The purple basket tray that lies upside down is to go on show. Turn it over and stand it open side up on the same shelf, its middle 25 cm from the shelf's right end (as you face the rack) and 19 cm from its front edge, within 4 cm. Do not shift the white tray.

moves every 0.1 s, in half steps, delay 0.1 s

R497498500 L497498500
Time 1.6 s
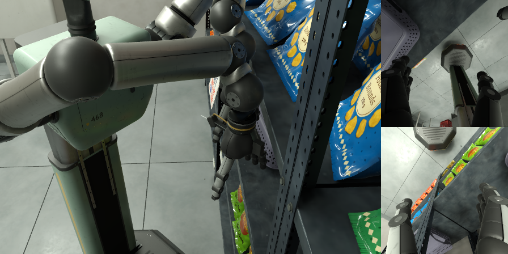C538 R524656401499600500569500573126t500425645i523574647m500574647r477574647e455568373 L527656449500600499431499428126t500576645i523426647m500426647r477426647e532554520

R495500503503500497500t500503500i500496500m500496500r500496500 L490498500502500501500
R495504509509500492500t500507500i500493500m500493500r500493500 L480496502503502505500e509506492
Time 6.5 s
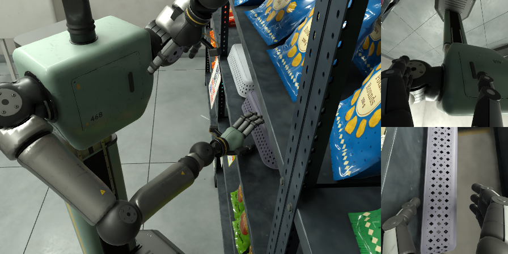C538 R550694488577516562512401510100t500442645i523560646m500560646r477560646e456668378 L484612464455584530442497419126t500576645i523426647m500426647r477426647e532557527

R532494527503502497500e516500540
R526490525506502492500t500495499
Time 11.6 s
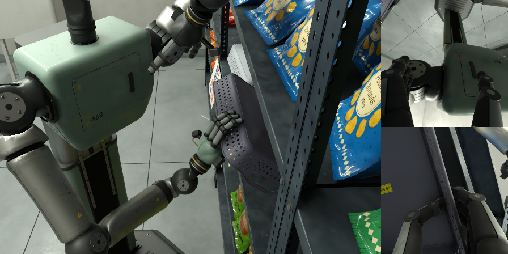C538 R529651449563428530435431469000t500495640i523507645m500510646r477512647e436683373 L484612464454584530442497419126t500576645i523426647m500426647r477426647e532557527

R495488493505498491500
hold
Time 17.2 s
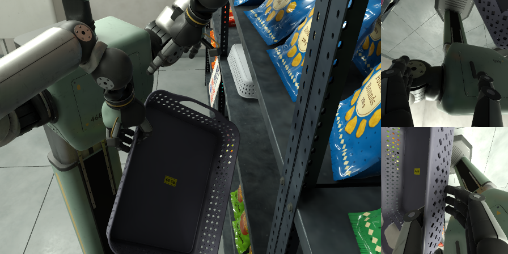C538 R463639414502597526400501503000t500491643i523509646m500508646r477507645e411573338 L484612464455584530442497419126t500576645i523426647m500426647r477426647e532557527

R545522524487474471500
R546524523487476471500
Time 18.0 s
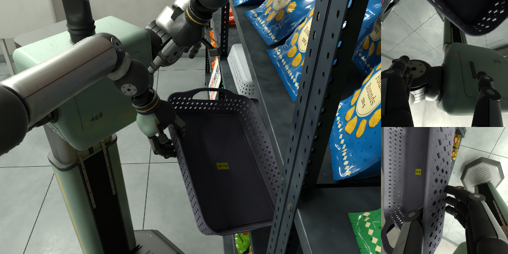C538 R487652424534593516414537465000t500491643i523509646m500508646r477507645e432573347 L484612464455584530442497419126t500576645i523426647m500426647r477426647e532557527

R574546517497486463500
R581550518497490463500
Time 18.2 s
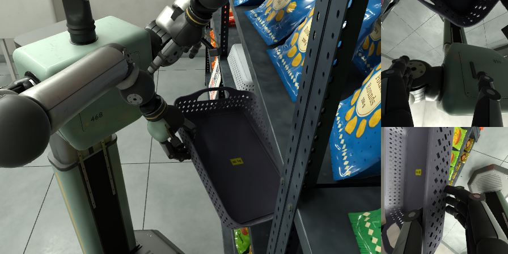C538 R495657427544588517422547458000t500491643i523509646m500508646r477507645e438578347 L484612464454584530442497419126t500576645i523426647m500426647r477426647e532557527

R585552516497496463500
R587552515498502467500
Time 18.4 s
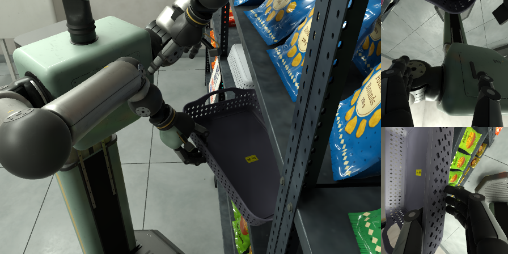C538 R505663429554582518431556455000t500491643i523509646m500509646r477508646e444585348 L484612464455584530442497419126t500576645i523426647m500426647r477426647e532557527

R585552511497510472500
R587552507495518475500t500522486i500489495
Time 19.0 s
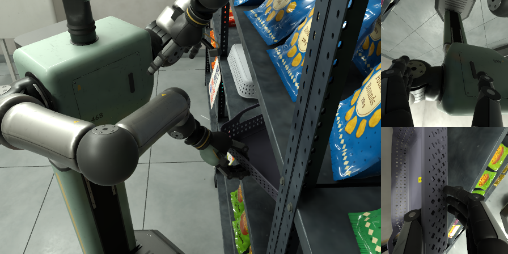C538 R535680432574568502438568461000t500492643i523506645m500510646r477510647e465602363 L484612464455584530442497419126t500576645i523426647m500426647r477426647e532557527

R539520496497528497500
R527514496497522497500
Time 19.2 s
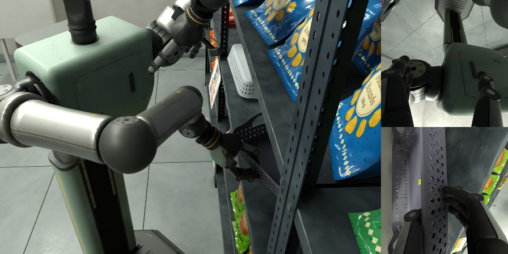C538 R541684432574567492435568468000t500492643i523506645m500510646r477510647e471604372 L484612465454584530442497419126t500576645i523426647m500426647r477426647e532557527

R518508497498518499500e520502545
R511504499498512499500e513494534
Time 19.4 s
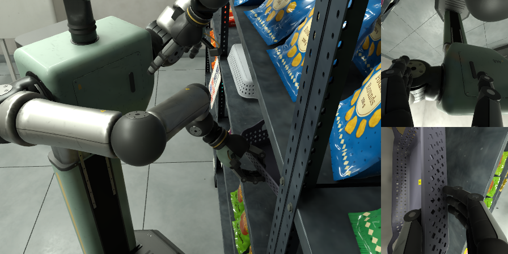C538 R545686432573567485432568472000t500492643i523506645m500510646r477510647e474606377 L484612464454584530442497419126t500576645i523426647m500426647r477426647e532557527

Rt500521486i500496498e507494519
R498498499500502497500
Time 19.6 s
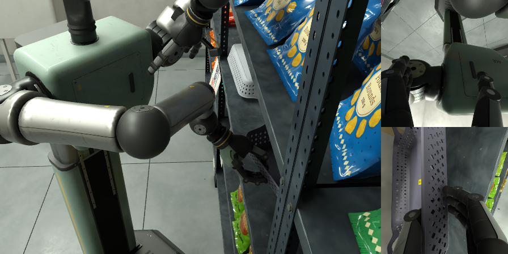C538 R547686432571567481430567475000t500492643i523506645m500510646r477510647e475605381 L484612464454584530442497419126t500576645i523426647m500426647r477426647e532557527

hold
hold
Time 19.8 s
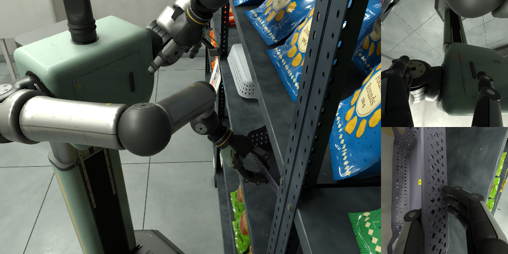C538 R547687432571567481430567476000t500492643i523506645m500510646r477510647e476605382 L484612464454584530442497419126t500576645i523426647m500426647r477426647e532557527

R500502500501506498500
R503510500503512500500
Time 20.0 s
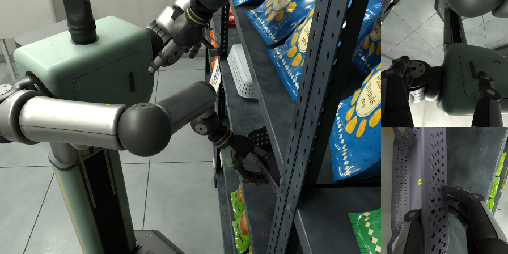C538 R547687432571567481430567476000t500492642i523506645m500510646r477510647e476605382 L484612464454584530442497419126t500576645i523426647m500426647r477426647e532557527

R507518501506516502500
R510524498509518505500
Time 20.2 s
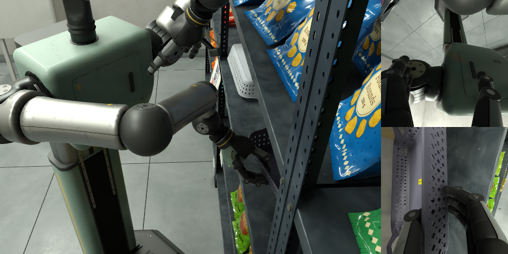C538 R548688431570568478428567480000t500492642i523506645m500510646r477510647e476607384 L484612464454584530442497419126t500576645i523426647m500426647r477426647e532557527

R509530495514516509500
R508534494517512511500
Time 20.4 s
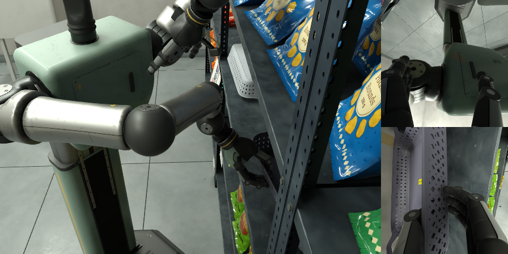C538 R549691431566571476425565487000t500492642i523506645m500510646r477510647e477609386 L484612464454584530442497419126t500576645i523426647m500426647r477426647e532557527

R505534494518508515500t500522485i500496499r500488495
R504532495522504518500
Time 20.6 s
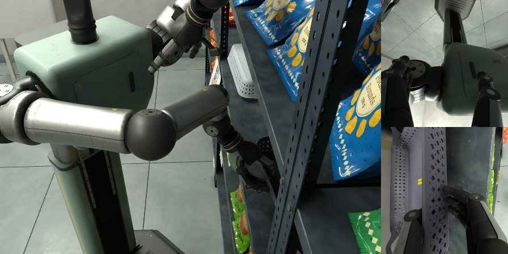C538 R550695431561576478422562495000t500493642i523506645m500510646r477510647e477612385 L484612464454584530442497419126t500576645i523426647m500426647r477426647e532557527

R503528497520502519500
R501522498519500518500i500498500r500485493
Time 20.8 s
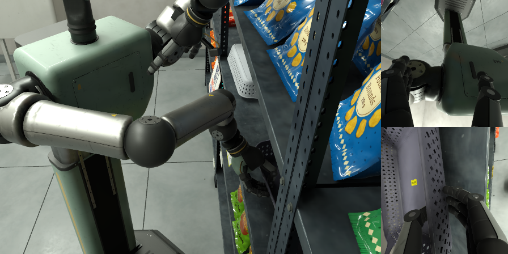C538 R551699430555582482417556501000t500494641i523506645m500510646r477511648e477615383 L484612464454584530442497419126t500576645i523426647m500426647r477426647e532557527

R500516500516500516500
R498512499514500511500t500519488m500489496r500481491
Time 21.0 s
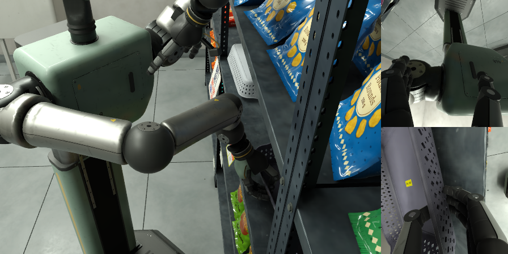C538 R551702430549587487413549504000t500495641i523506645m500510646r477513648e476617381 L484612464454584530442497419126t500576645i523426647m500426647r477426647e532557527

R497508497511500509500
R497504497508500506500
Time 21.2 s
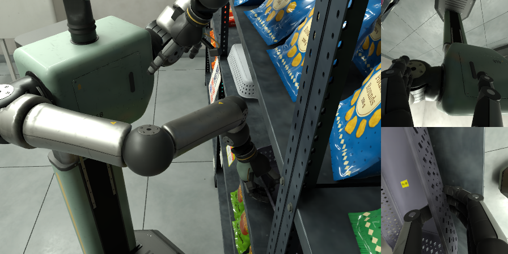C538 R551704430544589491411545506000t500495640i523506645m500511646r477514649e476618381 L484612464454584530442497419126t500576645i523426647m500426647r477426647e532557527

R498502499507500504500
R497500500t500517489m500488496r500478489
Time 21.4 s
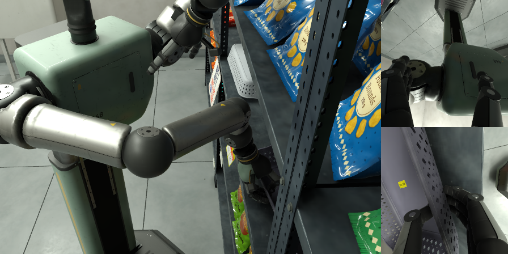C538 R551704430541591493409542507000t500495640i523506645m500511646r477515649e476618381 L484612464454584530442497419126t500576645i523426647m500426647r477426647e532557527

hold
R497498500502502501500
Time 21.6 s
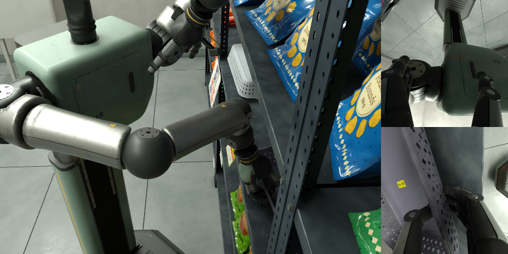C538 R551705430541591494409541507000t500495640i523506645m500511646r477515649e476619380 L484612464454584530442497419126t500576645i523426647m500426647r477426647e532557527

hold
R497498500503500500500
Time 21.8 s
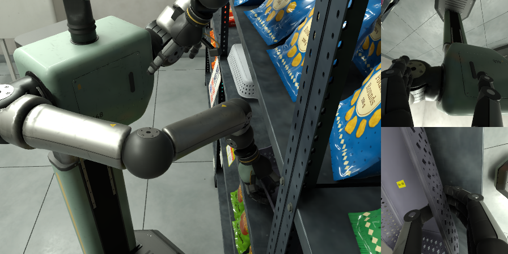C538 R551705430540591494409540507000t500495640i523506645m500511646r477515649e476619381 L484612464454584530442497419126t500576645i523426647m500426647r477426647e532557527

hold
R497498497
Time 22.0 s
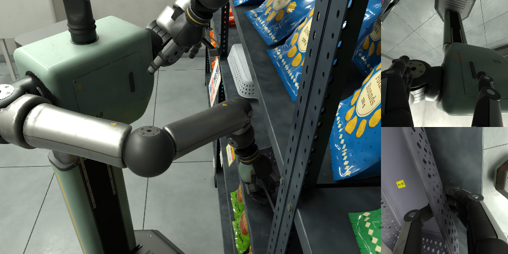C538 R551705430540592494409540507000t500496640i523506646m500511646r477514649e476618381 L484612464454584530442497419126t500576645i523426647m500426647r477426647e532557527

R497500495
R496504492t500513493i500498499m500491497r500484493
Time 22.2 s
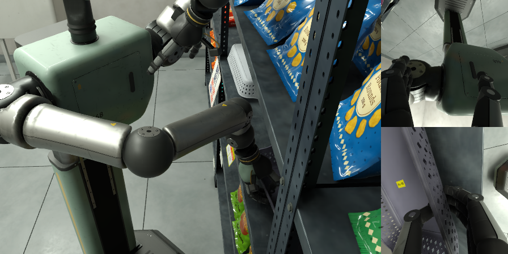C538 R551705430540591494409540507000t500496640i523506646m500511646r477514649e476618381 L484612464454584530442497419126t500576645i523426647m500426647r477426647e532557527

Rt500504498i500499500m500497499r500494498
Rt500499500i500501500m500501500r500500499
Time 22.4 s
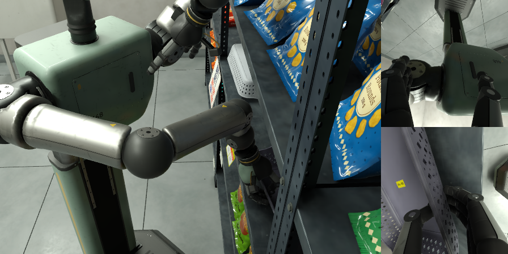C538 R551705429540592494409540507000t500496640i523506646m500511646r477515649e476619380 L484612464454584530442497419126t500576645i523426647m500426647r477426647e532557527

Rr500500499
Ri500501500
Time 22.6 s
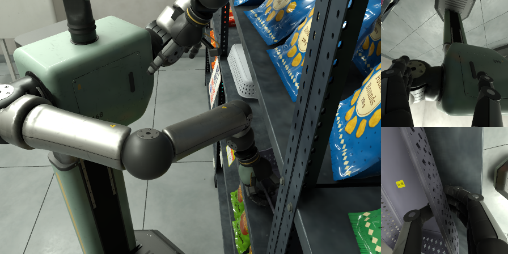C538 R551706429540591494409540507000t500494640i523507646m500512647r477516649e476619380 L484612464454584530442497419126t500576645i523426647m500426647r477426647e532557527

R497496500t500499500i500501500m500501500r500500499
Rt500497500i500503500m500503500r500502500
